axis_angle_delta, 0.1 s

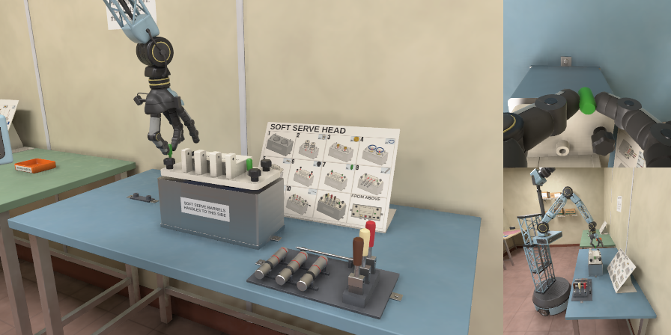R 666 201 223, 10 4 -99, 95 29 11, 11, tips 0 -19 175, 30 95 176, 0 16 177, -30 95 177. Base. Camera 7 -876 486, 66 71 -26, 73 -68 -3

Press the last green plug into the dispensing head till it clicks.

position: 0.2 -5.1 1.9; rotation: -0.64 0.75 -0.14 0.4; gripper: 0.0; thumb: 0.0 0.6 -0.2; index: 0.0 -0.1 0.0; middle: 0.0 -0.9 -0.3; ring: 0.0 0.0 0.0
base: 0.0 0.0 0.0
